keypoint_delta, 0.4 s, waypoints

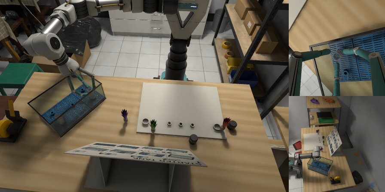R -291 699 594, 29 96 3, -95 29 -11, 39, tips 0 -26 199, 22 13 199, -23 13 199. Base. Camera 795, -1 79 62, 100 2 0

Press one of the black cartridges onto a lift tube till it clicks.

R528427494494506482484501475t500500500i500500500m499501500 B500500500
